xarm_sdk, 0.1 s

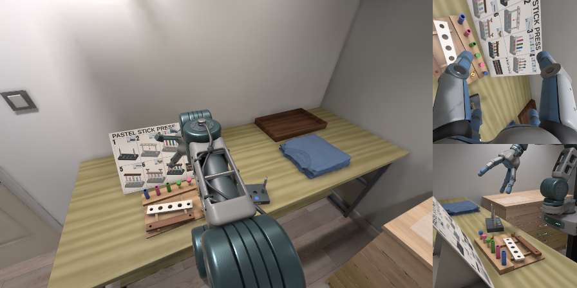R 544 68 309, 66 -2 -75, 39 -85 36, 160, tips 0 -93 158, 93 0 158, 0 93 158, -93 0 158. Base. Camera 22 136 725, 75 -24 -61, -31 -95 0
arm.set_servo_cartesian([544.2, 68.3, 308.8, 154.6, -33.3, 39.6])
arm.set_gripper_position(850)
arm.move_thumb(0.0, -93.3, 157.5)
arm.move_index(93.2, 0.0, 157.6)
arm.move_middle(0.0, 93.2, 157.6)
arm.move_ring(-93.2, 0.0, 157.6)
base.move(0.0, 0.0, 0.0)

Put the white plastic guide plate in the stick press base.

arm.set_servo_cartesian([553.3, 91.6, 301.5, 159.4, -34.9, 39.4])
arm.move_index(93.1, 0.0, 157.6)
arm.move_middle(0.0, 93.1, 157.6)
arm.move_ring(-93.1, 0.0, 157.6)
base.move(0.2, 0.0, 0.0)
